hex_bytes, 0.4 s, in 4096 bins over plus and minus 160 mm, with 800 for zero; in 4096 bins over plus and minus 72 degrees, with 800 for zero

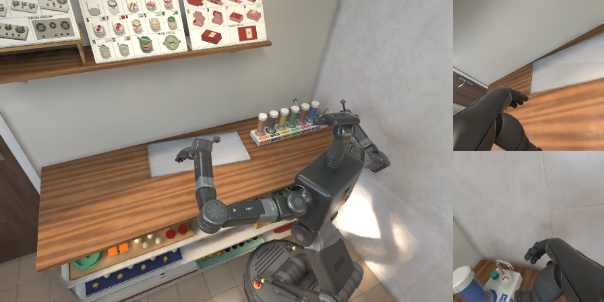R 788 1042 1534, -31 63 71, 90 -5 44, 56, tips 15 11 124, 23 82 126, 6 82 125, -10 40 66, -22 39 60. L -129 954 933, 0 100 0, 69 0 -73, 96, tips 15 12 123, 21 -106 124, 4 -106 125, -13 -107 122, -28 -104 102. Base. Camera 2064, 3 68 74, 100 -4 0

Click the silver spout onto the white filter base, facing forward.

7B48459347FD81A7E86AF800800800800800800800800800800800800800800800800800800800800800000800800800800800800800800800800800800800800800800800800
